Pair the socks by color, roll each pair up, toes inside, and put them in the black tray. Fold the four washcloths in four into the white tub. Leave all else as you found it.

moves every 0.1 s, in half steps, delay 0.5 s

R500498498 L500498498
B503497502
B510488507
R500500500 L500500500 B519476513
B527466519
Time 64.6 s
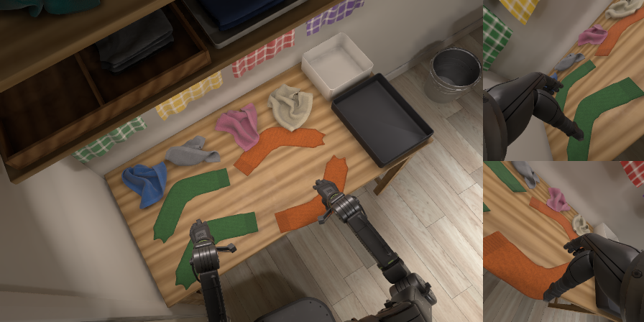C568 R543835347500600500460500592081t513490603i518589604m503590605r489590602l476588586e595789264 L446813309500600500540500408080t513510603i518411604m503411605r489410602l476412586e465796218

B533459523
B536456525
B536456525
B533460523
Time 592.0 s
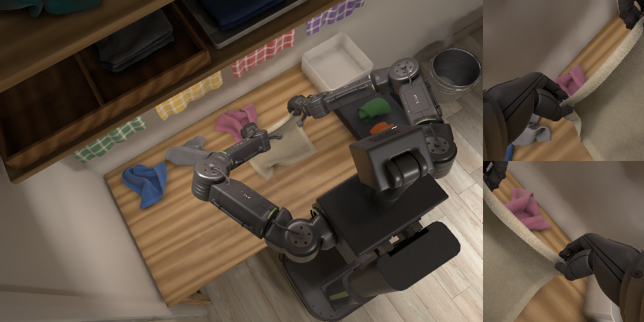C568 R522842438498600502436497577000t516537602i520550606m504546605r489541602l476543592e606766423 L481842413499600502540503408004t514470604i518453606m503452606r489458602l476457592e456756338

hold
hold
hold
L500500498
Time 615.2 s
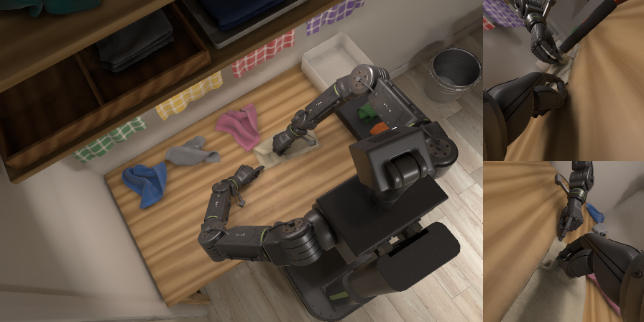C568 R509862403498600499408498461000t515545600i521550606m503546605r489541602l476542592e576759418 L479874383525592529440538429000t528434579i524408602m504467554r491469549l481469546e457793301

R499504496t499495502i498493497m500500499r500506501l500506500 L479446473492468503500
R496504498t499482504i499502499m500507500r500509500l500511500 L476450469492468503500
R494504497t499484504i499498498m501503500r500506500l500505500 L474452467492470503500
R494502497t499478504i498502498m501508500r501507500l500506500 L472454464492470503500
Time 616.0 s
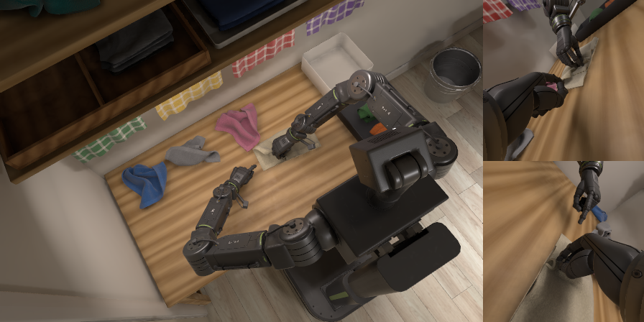C568 R509866402498600499408498461000t514542601i519552606m503547605r489546602l476548592e576765416 L474862377514595527459531414000t528434579i524408602m504467554r491469549l481469546e449780290

R496502498t502485501i500504500m500504500l501505500 L467468458492470503500
R496502498t502484500i500506500m500506500r500511500l500506500 L469472460492472503500
R497502496t502486500i500506500m500506500r501510500l500506500 L472478464492474503500
R497502496500500500500t502487499i500506500m500506500r501509500l500506500 L477482471494480501500e498472482
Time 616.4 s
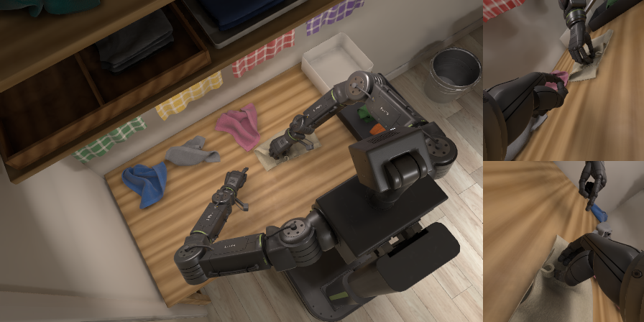C568 R507866402498600499408498461020t511522604i517555605m503555605r489555601l476556592e574765416 L467854370507597524477525406000t528434579i524408602m504467554r491469549l481469546e446770283

R496502498t502489499i500506500m500506500r500506500l500506500 L485488478496484501500
R496500498r499499501 L492492487
R496500498t500498501i500498500m500499500r499496501l500500499
Rt500514501i500492499m500495499r500490500l500493500
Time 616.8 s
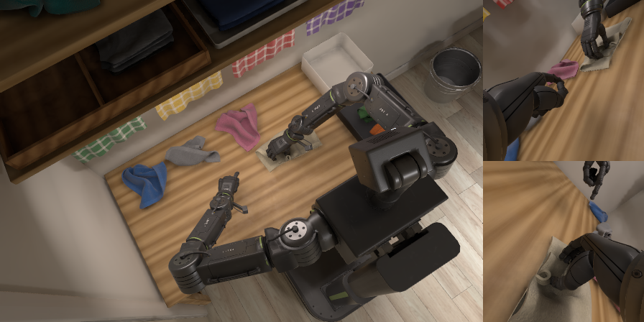C568 R506866401498600499408498461039t512510604i517561605m503561605r490567601l477564592e573765415 L461848363502598520494520402000t528434579i524408602m504467554r491469549l481469546e445762277

Rt500529499i500486498m500491499r500489500l500492500
Rt502538494i500484497m500491498
R502500498t501527494i500488497m500491498r500492500l500494500
R500490498t501511497i500492499m500491499r500489500l500490500
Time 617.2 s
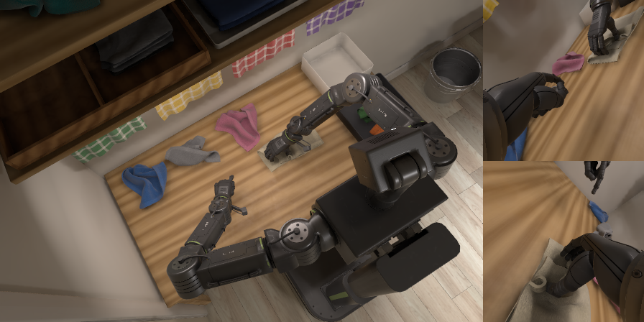C568 R505866401499600499408499461056t514500603i517568605m503568605r490573602l477570592e572765414 L458846359499598518503518402000t528434579i524408602m504467554r491469549l481469546e445758274

R500476498t499497501i500497501r500488500l500489500
R494460497t499493502m500496501r500491500l500491500
R486450498t499493502i500500501m500498501r500494500l501494500
R478452497t499494502i500500501m500498501r500496500l501496500
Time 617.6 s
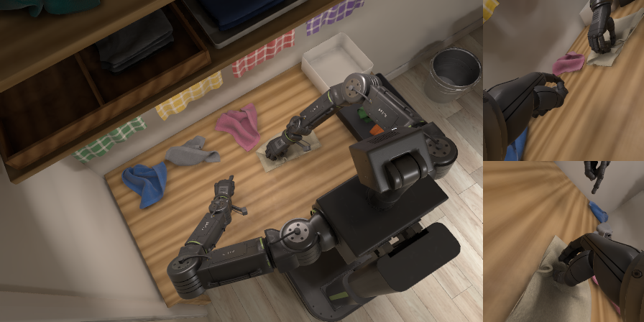C568 R505866401499600499408499461013t514529602i517552603m503558604r490561602l477562592e571765414 L458846359499598518503518402000t528434579i524408602m504467554r491469549l481469546e445758274

R474458497t499493503i500511502m500508502r500508500l500506500
R474470497t500489502i500516501m500513501r500514500l500516500
R478480497t500486501i500518501m500514501r500518500l500519500
Ri500512500m500512500
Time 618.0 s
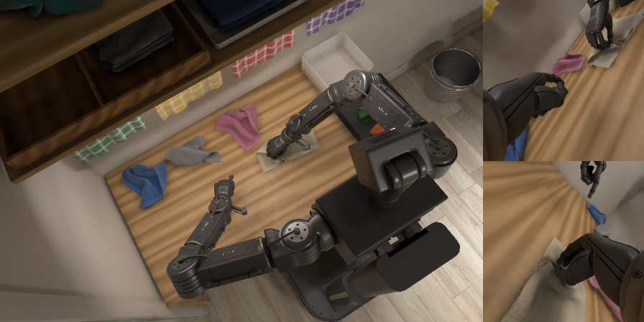C568 R504862400498600499408498461007t513529602i517547603m503550604r490549602l476550592e571762415 L458846359499598518503518402000t528434579i524408602m504467554r491469549l481469546e445758274

Rr500509500l500508499
hold
hold
hold
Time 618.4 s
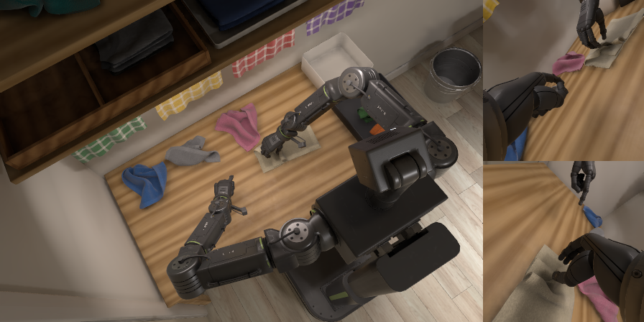C568 R499855400499600499408498461028t513519605i517560605m503559605r489557603l477559592e568755414 L458846359499598518503518402000t528434579i524408602m504467554r491469549l481469546e445758274

hold
hold
L504498500
hold
hold
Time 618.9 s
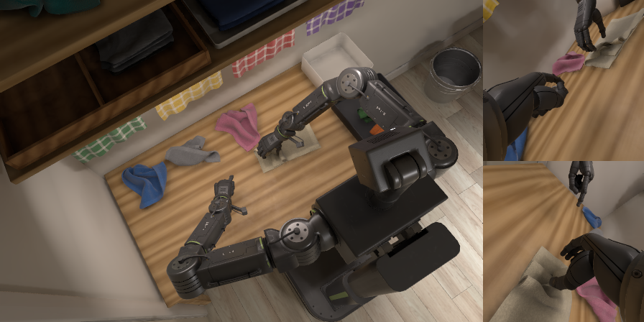C568 R498855400498600499408498461046t513510605i517569605m503569606r489569603l477570592e566754413 L458846359499598518503518402000t528434579i524408602m504467554r491469549l481469546e445758274

L504498500
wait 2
R504498500t500501500i500499500m500499500r500499500l500499500 L504498500
R512498503 L511500507502504500500
R523496509 L522504515502510498500
R538496515 L535510527504516499500
R548498520 L544514534506520499500
R554500521500500498500 L550518538508522499500
R556500521 L550518538508522497500
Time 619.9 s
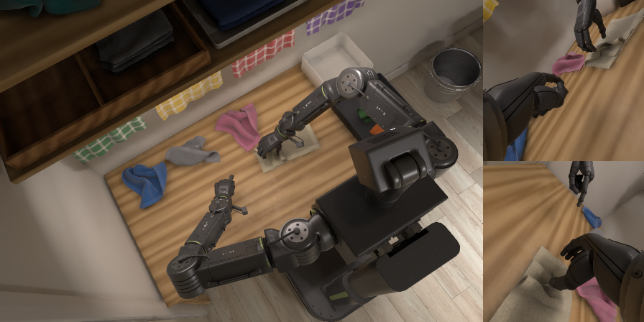C568 R498855400498600499408498461046t513510605i517569605m503569606r489569603l477570591e566754413 L458846359499598518503518402000t528434579i524408602m504467554r491469549l481469546e445758274

R556502519 L550520538508522497500
R556506519 L550520538508524497500
R556512519 L550522538508524499500
R556518519 L548524538508524499500
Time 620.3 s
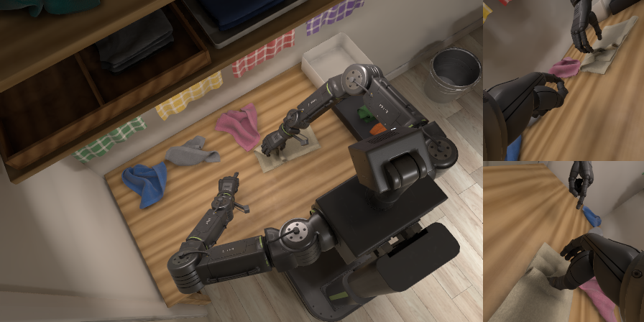C568 R503855402498600499408498461044t513511605i517568605m503568606r489568603l477569591e571754416 L463848363502598520495520402000t528434579i524408602m504467554r491469549l481469546e444761278

R552526517500500498500 L548528538508524499500
R545532514 L546530538506522497500
R535538508 L544534536506522497500
R524540505 L542536535508524497500
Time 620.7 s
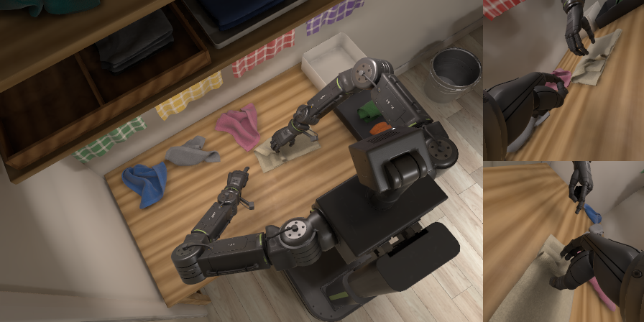C568 R512855406499600499408499462044t513511605i517568605m503568606r489568603l477569591e579753420 L471852371506597524482525405000t528434579i524408602m504467554r491469549l481469546e445768284

R514536502 L542538533508524499500
R508528501 L540540531508522499500
R504516500 L537540529508520497500
R502508498 L531538524506520497500
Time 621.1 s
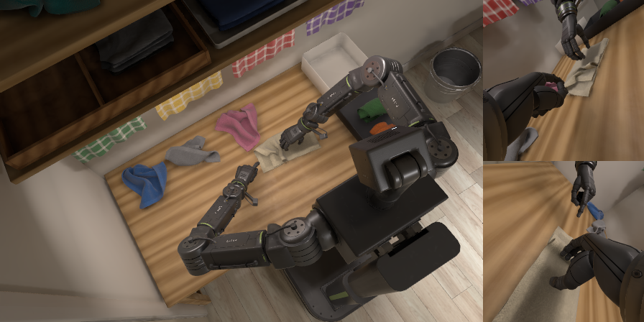C568 R521859409500600499408500461044t513511605i517568605m503568606r489568603l477569591e586756422 L479856378511596527469529410000t528434579i524408602m504467554r491469549l481469546e447776290

L524532519506516499500
R502500498 L516524514504512500500e528534516
L509518507e521526509
L506516503e515518506
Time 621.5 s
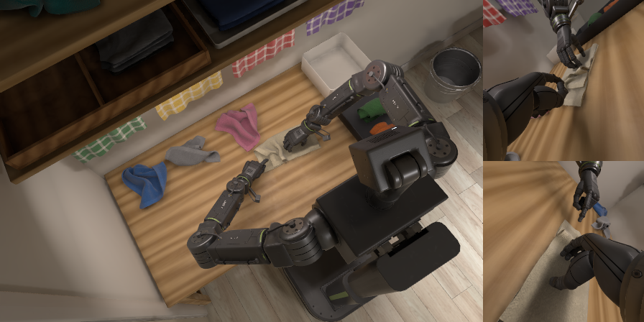C568 R524866410500600499408500461044t513511605i517568605m503568606r489568603l477569591e587762421 L486863384516594529457534416000t528434579i524408602m504467554r491469549l481469546e452785296

L502514500e511512505
L500512498
Rm500499499 L500512498
L502510498
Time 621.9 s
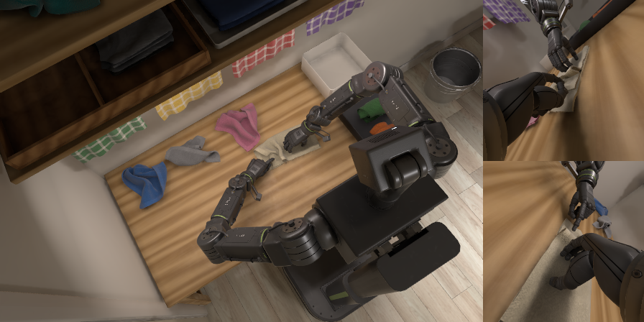C568 R524867410500600500408500461044t513511605i517568605m503568606r489568603l477569591e587763421 L491869389521593531449537423000t528434579i524408602m504467554r491469549l481469546e457793300

L502508498
hold
Ri501499500
L502500500i500502501
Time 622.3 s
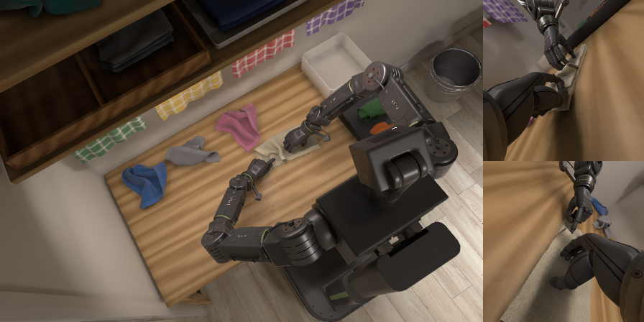C568 R524867410500600500408500461044t513511605i517568605m503568606r489568603l477569591e587763421 L491872389521593531448537423000t528434579i524408602m504467554r491469549l481469546e459796300

Rm500500501 L502500500500500500500
Li500503501
hold
Rm500501500
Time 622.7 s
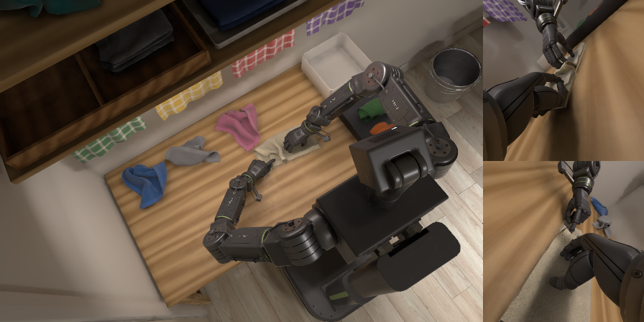C568 R524867410500600500408500461044t512511605i517568605m503567605r489568603l477569591e587763421 L491874389521593531448537423000t528434579i524406601m504467554r491469549l481469546e460797300

Ri499500500 L496500498
L493500495i500503501
L485500492
L481500490i499504501
L477500489
L475500489
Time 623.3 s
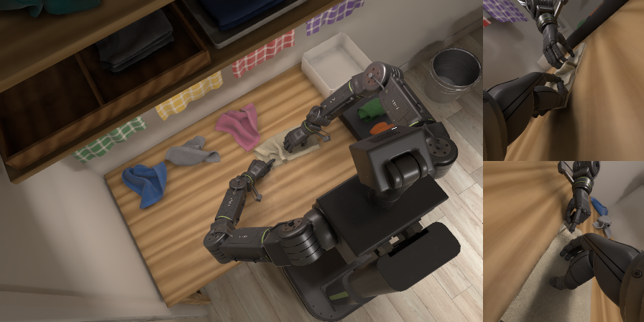C568 R524867410500600500408500461044t512511605i518567605m503567605r489568603l477569591e587763421 L491874389521593531448538423000t528434579i524407602m504467554r491469549l481469546e461797300

L475500489i499504502
L477500489
L477500489i499504502
L477500489
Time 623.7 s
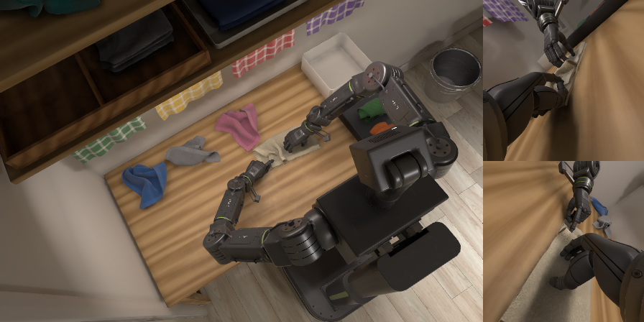C568 R524867410500600500408500461044t512511605i517568605m503568605r489568603l477569591e587763421 L489874388521593531448538423000t528434579i525406601m504467554r491469549l481469546e460797299

L477498489i499503501
Ri501500500 L477498489
L479500489
Rt501500499m500499500 L481500490i500501500
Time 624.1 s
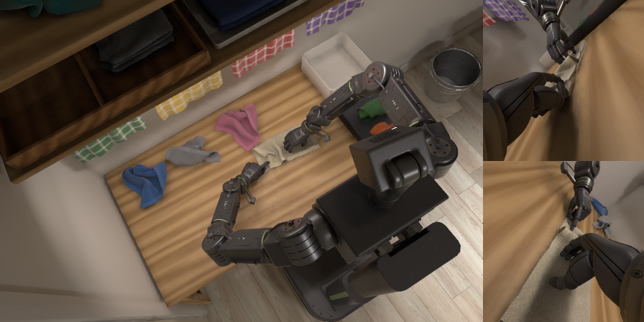C568 R524867410500600500408500461044t512511605i517568605m503568605r489568603l477569591e587763421 L485874386521593531448538423000t528434579i524407602m504467554r491469549l481469546e460796298

L485500492
L489496493
L493486495i500501500
R502498498t500500501i499500501 L495474495
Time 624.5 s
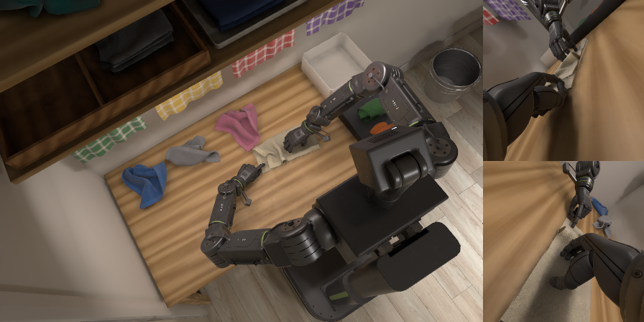C568 R524867410500600500408500461044t512511605i518568605m503568605r489568603l477569591e587763421 L481874384521593531448538423000t528434579i524409603m504467554r491469549l481469546e459796297

R502490498 L493460489i500499500
R500480498 L488450482i500498500
R498468500 L481448473
R496460500i500500499 L476450467
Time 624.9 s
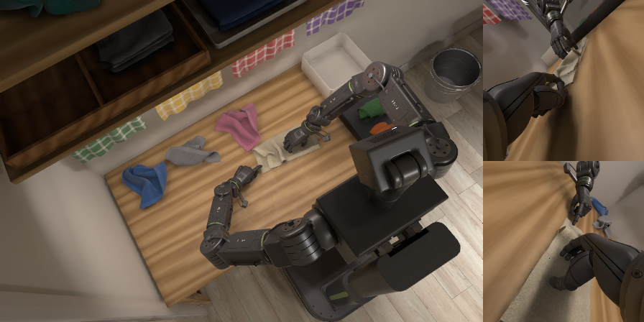C568 R524867410500600500408500461044t513511604i518568605m503568605r489568603l477569591e587763421 L477874383521593531448538423000t528434579i524409602m504467554r491469549l481469546e459795296

R492456499 L471456460
R488456499m500501500 L467462458
R482460498 L467470458
R480466498 L471476460
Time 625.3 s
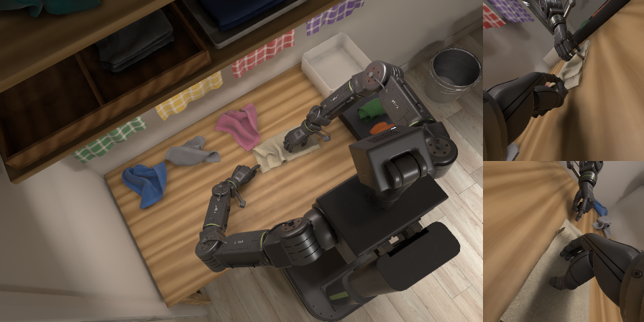C568 R524866410500600499408500461044t513511604i517568606m503567605r489568603l477569591e588762421 L476869382521593531448537423000t528434579i524409602m504467554r491469549l481469546e455791293

R482474498 L476482469
R486482498 L483486476
R492490499 L492492485
L497496492
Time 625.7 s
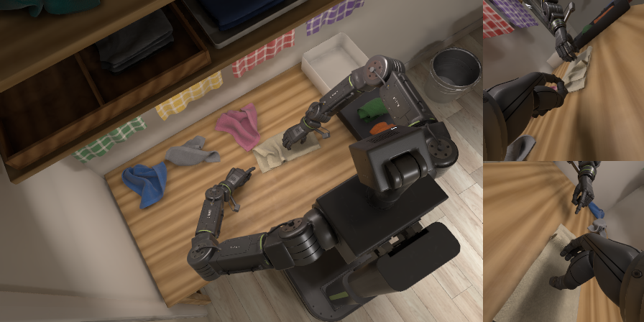C568 R522859410500600500408500461044t513511605i517568605m503567605r489568603l477569591e587755422 L471860375521593531448537423000t528434579i524408602m504467554r491469549l481469546e451784286

hold
R502498498 L502498500
hold
Rt500503500i500497500m500497500r500497500l500496500
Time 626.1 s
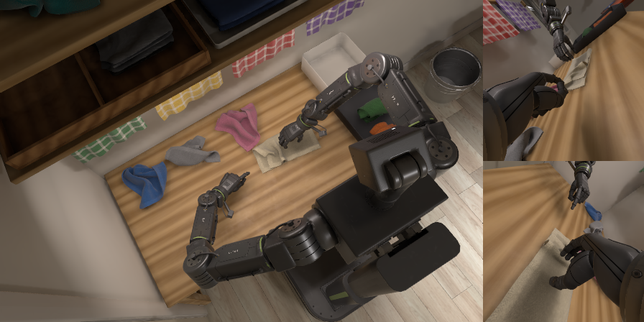C568 R519854410500600500408500461044t513511605i517568605m503568605r489568603l477569591e584751422 L466857369521593531448538423000t528434579i524408602m504467554r491469549l481469546e450780281

R503502494t500508500i500492500m500492500r500491500l500490500
R501506488500500504500t500512500i500488500m500488500r500488500l500487500
R498512482499498506500t500509500i500492500m500492500r500495499l500496500
R499516478497498508500t500509498i500496499m500498499r500495499l501497500
R499520478497498510500t500501500i500498500m500498500l501498500
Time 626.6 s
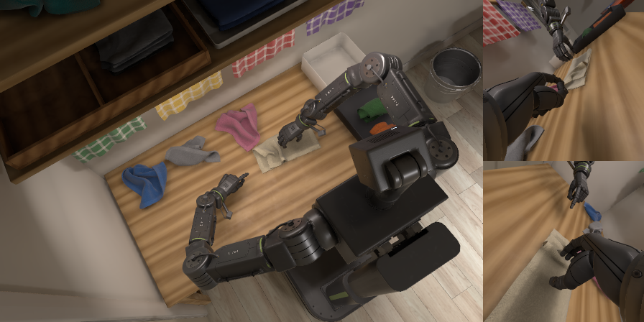C568 R518853410500600500408500461044t513511605i517568605m503568605r489568603l477569591e583750422 L465856368521593531448538423000t528434579i524408602m504467554r491469549l481469546e450780280

R498522480497500510500t500501500m500499500r500497500l500497500
R498524480497500510500t501512496i500493498m500496499
R498526482497500510500t500501500i500499500m500498500
R500528486495500509500t500505499i500497500r500499500
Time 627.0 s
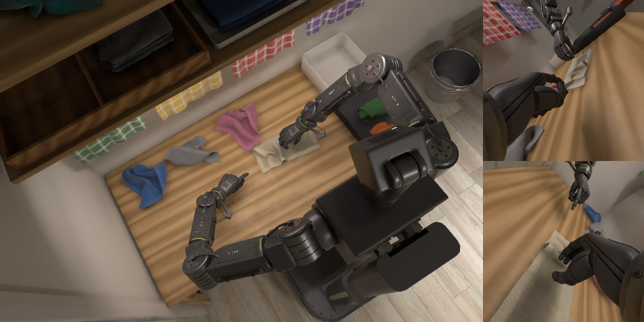C568 R518855408498600499408498461022t513522605i517557605m503557605r489558602l476559592e584752422 L465856368521593531448538423000t528434579i524408602m504467554r491469549l481469546e450780280

R501530488497498510500t501512496i500493498m500496499
R503528492497498510500t500499500i501500500m500499500
R503526494497500508500t499492502i500504501
R502520496497500506500
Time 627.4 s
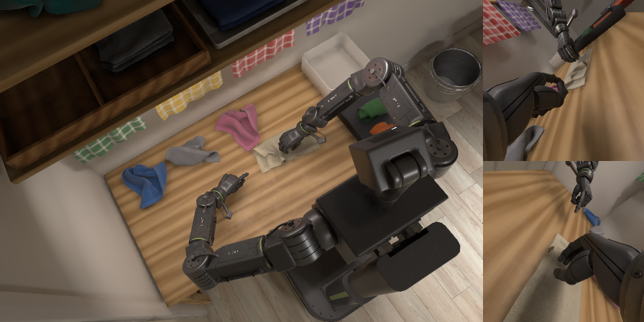C568 R517859404493600497408492461011t514530603i517552604m503555604r489555602l477556592e587759422 L465856368521593531448538423000t528434579i524408602m504467554r491469549l481469546e450780280

R502516498
R502510500500500504500
R502504498500500502500t500497500i500503500m500503500r500503500l500503500
R500500498500500498500t500496500
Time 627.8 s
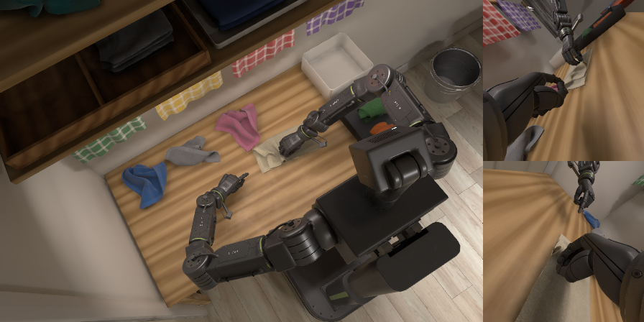C568 R516864402488599494409486460005t514533602i518550604m503552605r489554602l477556592e591767421 L465856368521593531448538423000t528434579i524408602m504467554r491469549l481469546e450780280

R498498498502500496500t500495500i500503500m500503500r500503500
R494498497503500494500t500493501i500503500m500504500r500503500l500503500
R493498495503500494500t500493501i500503500r500503500
R495500495503500494500t500491500i500505500m500505500r500505500l500505500
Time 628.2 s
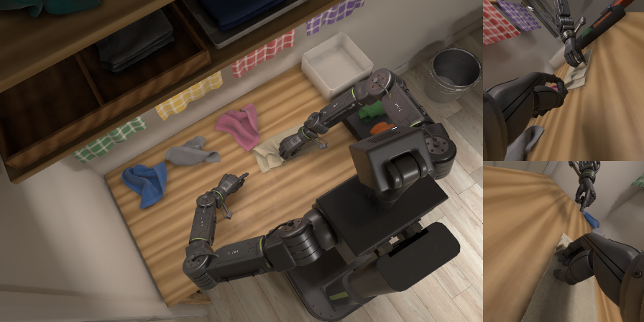C568 R516867402485599493410484460016t513525604i517554605m503553605r489554602l477556592e592772420 L465856368521593531448538423000t528434579i524408602m504467554r491469549l481469546e450780280

R494500497502500496500t500493500i500503500m500503500r500503500l500503500
R495500495502500496500t500490500i500505500m500505500r500505500l500505500
R497500496m500505501
R495498495500500496500t500489500i500508500m500509501r500505500l501505500
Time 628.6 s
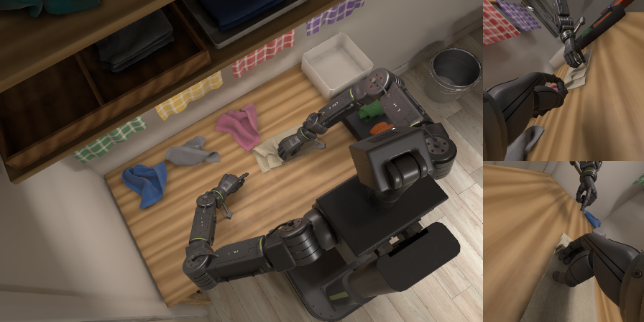C568 R515867401488599494409486460024t513521604i517558605m503558605r489558602l476560592e591771420 L465856368521593531448538423000t528434579i524408602m504467554r491469549l481469546e450780280

R495498495t500493500r500503500l501503500
R494500497502500496500t501490500i501510500m500510500r500505500l501504500
R494500497t501493500m500508500l500503500
R495500495t500491500i500510500m500510500r500506500l500505500
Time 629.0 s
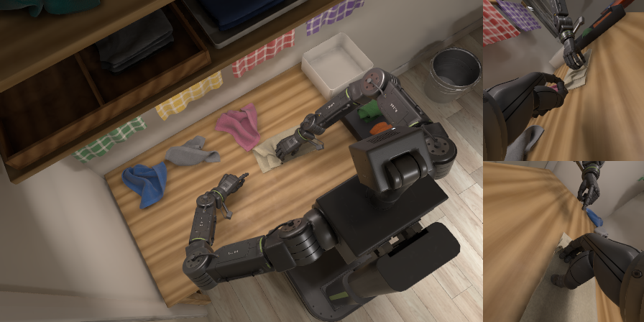C568 R514867401491599496409490460035t513514604i517562605m503562605r489563602l476565592e587769419 L465856368521593531448538423000t528434579i524408602m504467554r491469549l481469546e450780280

R495500495i500509500m500509500r500505500l500505500
R495500495500500498500t500492499i500509499m500509499r500505500l500503500
R494500497t500492499i500510499m500510499r500506500l500504499
R495500495l500504499
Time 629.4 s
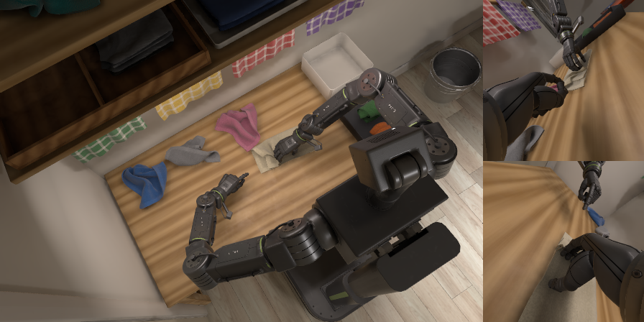C568 R513867400493600497409492460051t513506604i518569605m503570605r489568602l477570592e584768419 L465856368521593531448538423000t528434579i524408602m504467554r491469549l481469546e450780280

R497500496
R498498498t500506501i500496501m500498501r500496500l500498501
Rt500518501i500488501m500493501
Rt501529500i500483501m500490501
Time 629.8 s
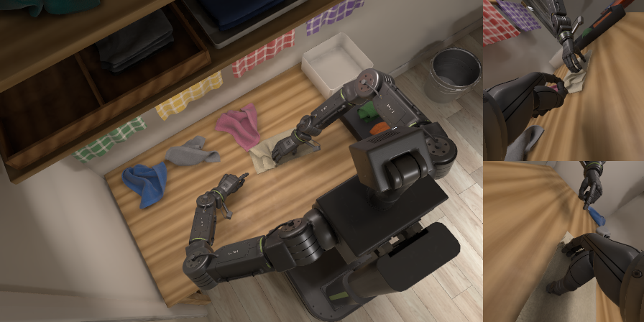C568 R512867400494600497409493460067t513499604i518578605m503579605r489575602l477576591e582768418 L465856368521593531448538423000t528434579i524408602m504467554r491469549l481469546e450780280

Rt501530497i500484500m500490500
R502500498t501518497i500489499m500490499r500495500l500494500
Ri500490498m500488499r500489500l500489500
Rt500500499i500493499m500490500r500485500l500486500
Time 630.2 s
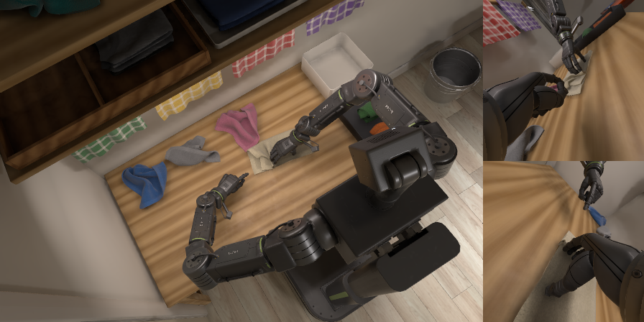C568 R511867399494600497409493460074t513496604i518583605m503583604r489577602l477578590e581767418 L465856368521593531448538423000t528434579i524408602m504467554r491469549l481469546e450780280

Rt499496501i500496500r500488500l500490500
Rt499495501m500497500r500492500l500493500
Rm500498500r500496500l500495500
Rt500497501r500497500
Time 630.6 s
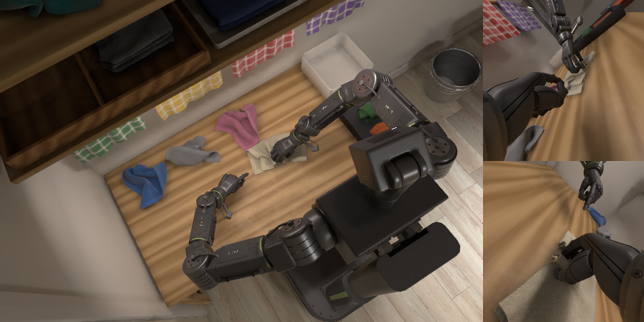C568 R511867399494600497409493460025t514528603i518562605m503569605r489571602l477571592e580767418 L465856368521593531448538423000t528434579i524408602m504467554r491469549l481469546e450780280

Rt500496501i500502500m500500501r500500501l500500501
R498498498500500498500t500489502i500510501m500508501r500510501l499510501
R496498498t500493500i500505500m500503500r500508500l500508500
R494498497t500489500i500509500m500508500r500509499l500512499
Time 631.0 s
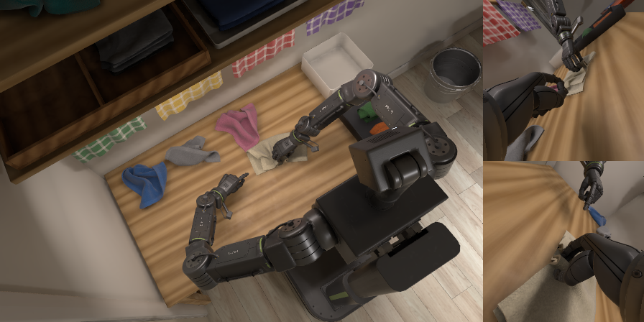C568 R511867399494600497409493460022t513525603i518557605m503561605r489556602l477559592e581767418 L465856368521593531448538423000t528434579i524408602m504467554r491469549l481469546e450780280

R495500495t500496500i500502500m500501500r500504499l501504499
R495500495502500500500t500491500i500506500m500505500r500508500l500507499
R494500497t500495500i500502500m500502500r500504500l500502500
R496498498t500489500i500508500m500508500r500508500l500507499
